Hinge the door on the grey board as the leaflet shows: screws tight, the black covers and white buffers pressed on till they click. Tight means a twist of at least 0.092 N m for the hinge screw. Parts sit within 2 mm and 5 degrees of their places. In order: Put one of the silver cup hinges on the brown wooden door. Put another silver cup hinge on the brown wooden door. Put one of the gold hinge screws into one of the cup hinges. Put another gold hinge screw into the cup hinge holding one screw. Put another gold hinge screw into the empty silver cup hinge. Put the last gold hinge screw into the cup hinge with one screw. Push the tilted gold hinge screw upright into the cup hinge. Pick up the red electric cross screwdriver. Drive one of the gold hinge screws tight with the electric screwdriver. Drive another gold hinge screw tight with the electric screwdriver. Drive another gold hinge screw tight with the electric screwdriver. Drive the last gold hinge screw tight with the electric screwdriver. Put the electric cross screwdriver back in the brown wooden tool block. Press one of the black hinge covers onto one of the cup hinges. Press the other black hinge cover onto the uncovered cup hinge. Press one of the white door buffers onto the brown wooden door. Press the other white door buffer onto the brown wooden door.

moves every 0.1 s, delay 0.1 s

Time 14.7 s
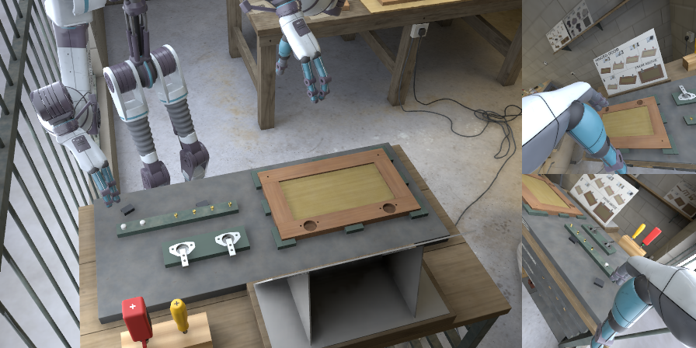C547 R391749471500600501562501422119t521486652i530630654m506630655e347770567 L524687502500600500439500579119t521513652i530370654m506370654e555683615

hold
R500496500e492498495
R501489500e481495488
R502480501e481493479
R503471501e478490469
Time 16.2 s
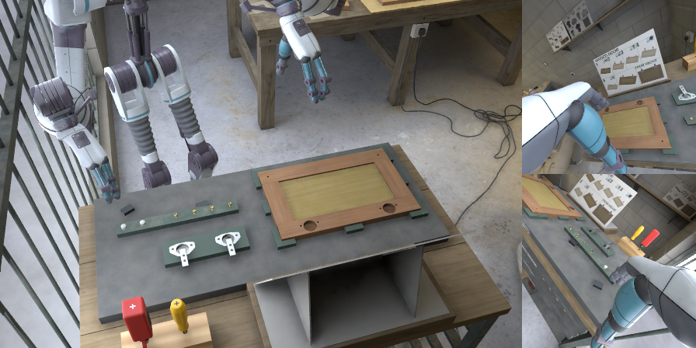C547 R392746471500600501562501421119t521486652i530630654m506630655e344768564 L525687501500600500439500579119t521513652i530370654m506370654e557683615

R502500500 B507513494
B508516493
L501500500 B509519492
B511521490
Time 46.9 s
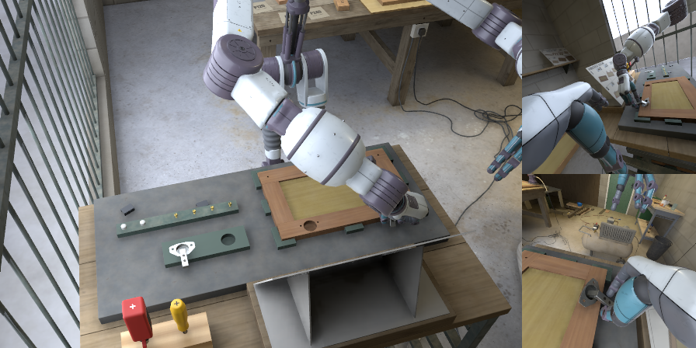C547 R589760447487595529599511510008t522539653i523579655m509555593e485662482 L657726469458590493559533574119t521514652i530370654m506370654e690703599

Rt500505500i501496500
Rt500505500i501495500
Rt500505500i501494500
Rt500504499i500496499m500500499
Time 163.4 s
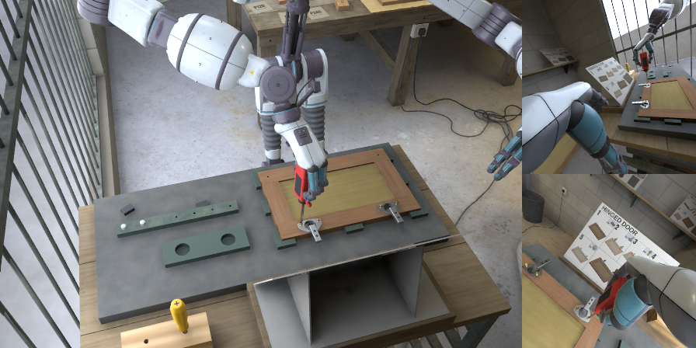C547 R528720443501600500543500410036t522529653i530585654m506587654e413630507 L657726469458590493559533574119t521514652i530370654m506370654e690703599

hold
hold
hold
R499507500
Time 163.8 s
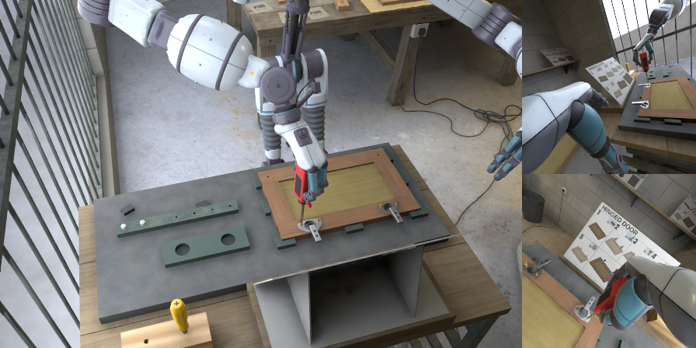C547 R528720443500600500543500410036t522529653i530585654m506587654e413630507 L657726469458590493559533574119t521514652i530370654m506370654e690703599

R499507500
R499507500
R499507500
R499507500
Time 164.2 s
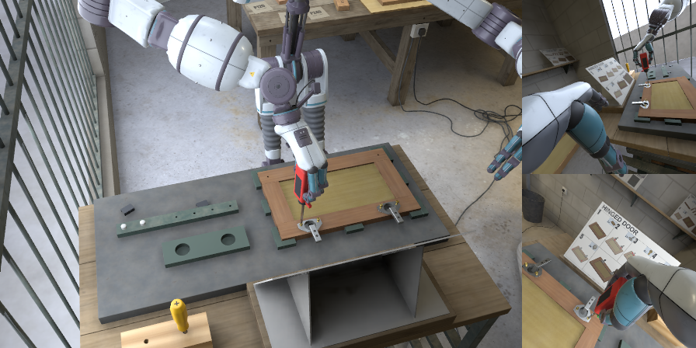C547 R528721443500600500543500410036t522529653i530585654m506587654e413630507 L657726469458590493559533574119t521514652i530370654m506370654e690702599

R499507500
R499507500
R499507500
R499507500
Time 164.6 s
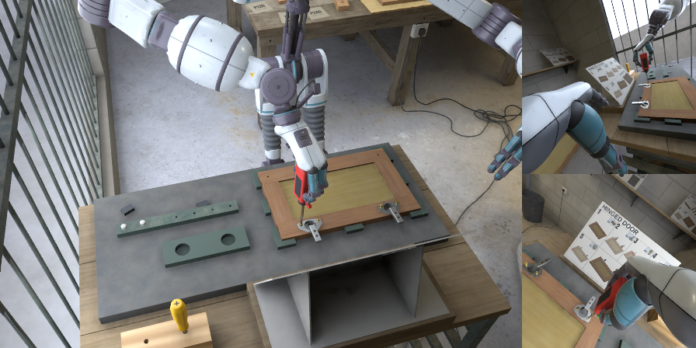C547 R528721443500600500543500410036t522529653i530585654m506587654e413631507 L657726469458590493559533574119t521514652i530370654m506370654e690702599

R499507500
R499507500
Rt501526493m501490497
R499507500
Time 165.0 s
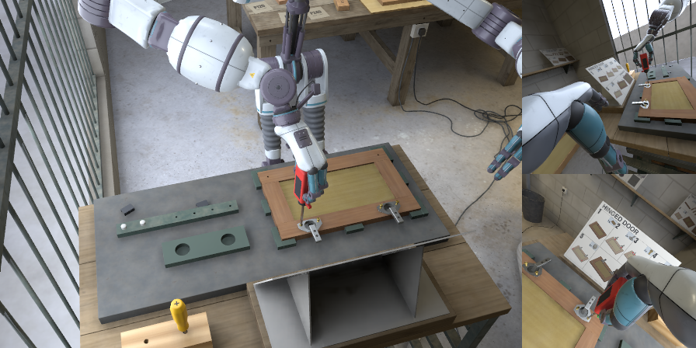C547 R528722443500600500543500410036t522529653i530585654m506587654e413631507 L657726469458590493559533574119t521514652i530370654m506370654e690702599

R499507500
R499507500
hold
hold
